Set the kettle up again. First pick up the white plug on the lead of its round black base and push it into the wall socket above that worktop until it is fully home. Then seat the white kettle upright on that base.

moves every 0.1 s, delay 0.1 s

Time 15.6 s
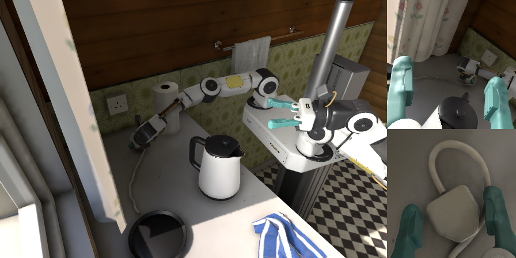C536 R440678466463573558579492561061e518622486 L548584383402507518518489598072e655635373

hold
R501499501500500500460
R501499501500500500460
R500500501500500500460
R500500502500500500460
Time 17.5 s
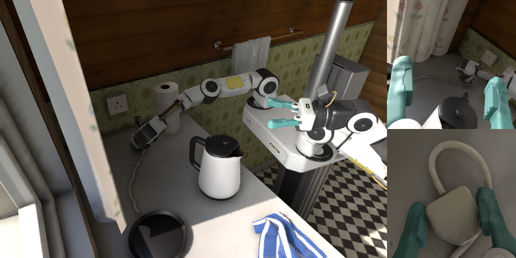C536 R439679467463572558579491561048e518623486 L548584383402507518518489598072e655635373

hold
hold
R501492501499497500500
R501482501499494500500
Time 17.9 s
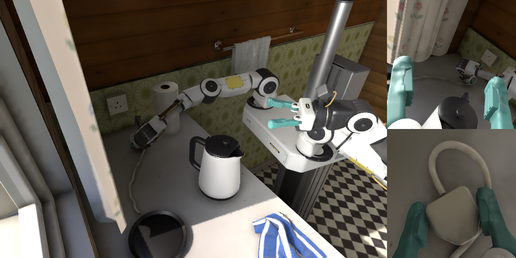C536 R439679467462572558579491561048e518623486 L548584383402507518518489598072e655635373

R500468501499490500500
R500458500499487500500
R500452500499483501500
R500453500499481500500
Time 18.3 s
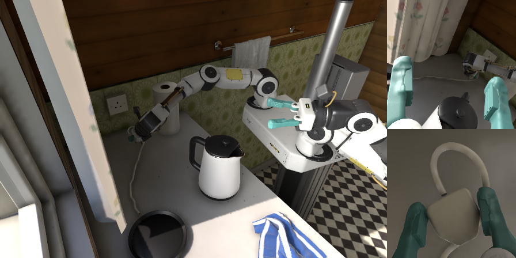C536 R439666466454573551568493573050e517612494 L548584383402507518518489598072e655635373

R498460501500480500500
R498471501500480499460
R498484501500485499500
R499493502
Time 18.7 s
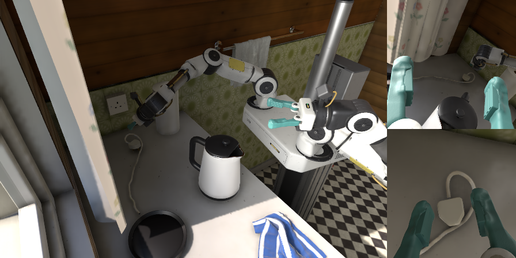C536 R439651466442573536546493588038e519598505 L548584383402507518518489598072e655635373

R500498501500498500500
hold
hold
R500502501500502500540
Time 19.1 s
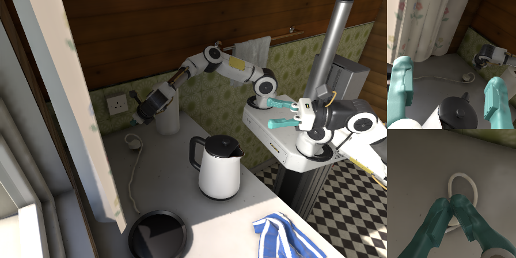C536 R438651466441573534543492590000e520597507 L548584383402507518518489598072e655635373

R500505500500505500540
R499510498500508501540
R498514497499511502540
R497518496499514502540
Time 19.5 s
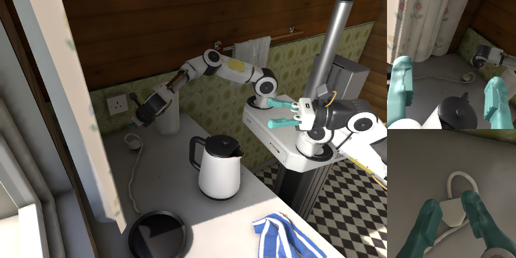C536 R438654465443573539550493587034e519599504 L548584383402507518517489598072e655635373

R496520496499516501522
R497520496500515501500
R498517497500513502500
R500511498500509502500
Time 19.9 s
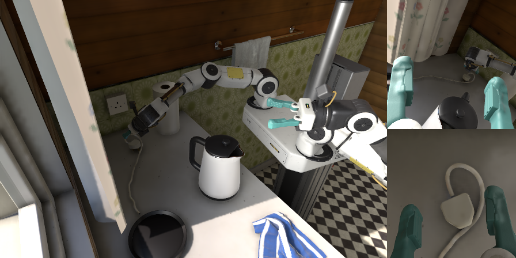C536 R436662464451572549567494574063e517609494 L548584383402507518517489598072e655635373

R500507500500506501500
hold
R501501501500501500500
hold
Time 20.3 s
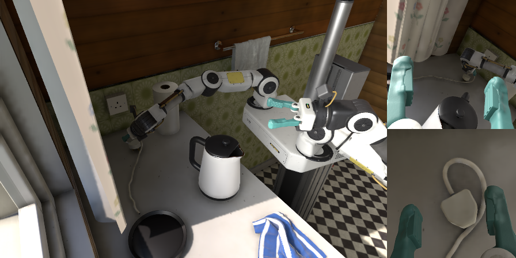C536 R436665463454571553572495569063e518615487 L548584383402507518518489598072e655635373

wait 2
R500504502501501501497
R499511504502502502496
R498518505503502503500
R498521506503502503500
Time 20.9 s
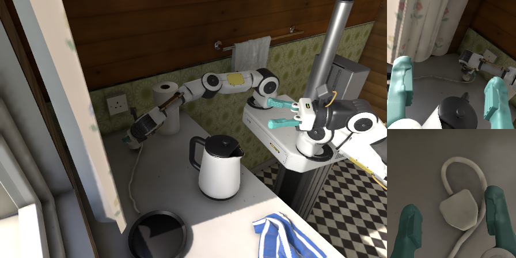C536 R435668464454570555573495568063e518617486 L548584383402507518518489598072e655635373

R498521507
R498519506501501501500
R498515505
R499512504
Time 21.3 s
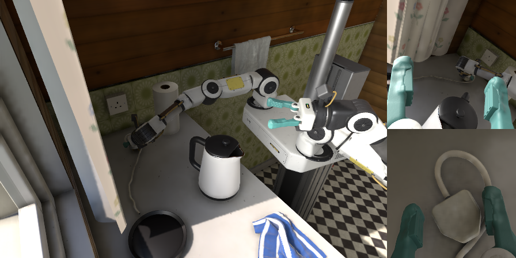C536 R434676466454567558575495566059e519623484 L548584383402507518518489598072e655635373

R500507503
hold
hold
R501499502500500500460
R501499502500500500460
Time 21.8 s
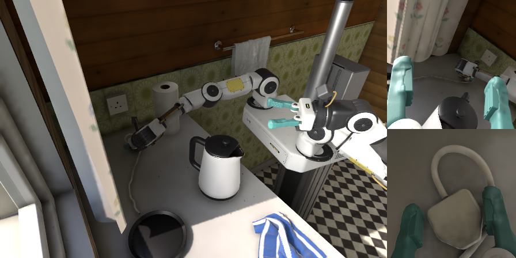C536 R434679466454567558575495566059e519626483 L548584383402507518518489598072e655635373

R501499501500500500460
R501499501500500500460
R501499501500500500490
R501499502500500500490
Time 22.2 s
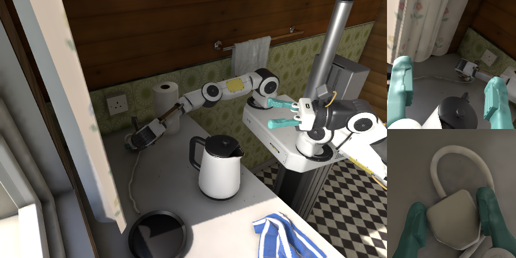C536 R434679466454567558575495566048e519626483 L548584383402507518518489598072e655635373

R501499501500500500490
hold
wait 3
R501499502
hold
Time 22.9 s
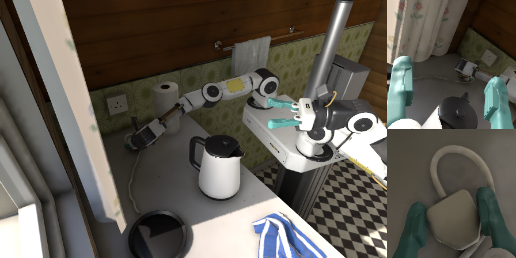C536 R434679466454567558575494566048e519626482 L548584383402507518518489598072e655635373

hold
hold
R501492501499497500500
R500483500499494500500
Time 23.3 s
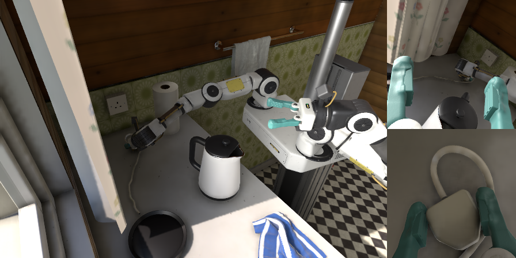C536 R434679466454567558575494566048e519626483 L548584383402507518518489598072e655635373

R500469500499490500500
R500459500500487500500
R500452501500485500500
R500451500499483500500
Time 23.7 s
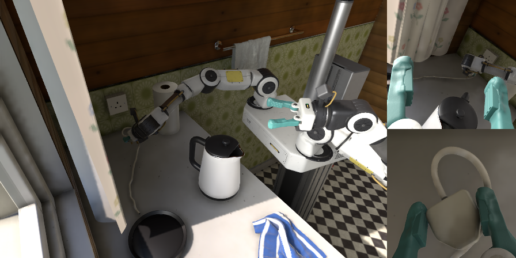C536 R433666466445567550564495577048e517614492 L548584383402507518518489598072e655635373

R500459501499481500500
R499469501500480499500
R499480502501480499500
R499488503501480499500
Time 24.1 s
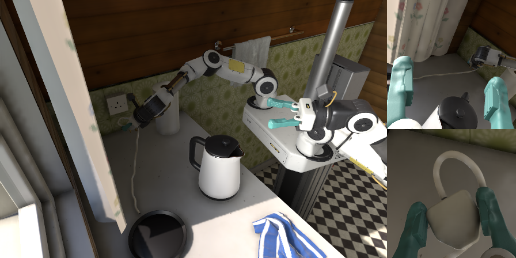C536 R433651465435568534542495591048e519599503 L548584383402507518518489598072e655635373

R500493503501479499500
R500494503501479498500
R500494503501480498500
R500494503501480499500
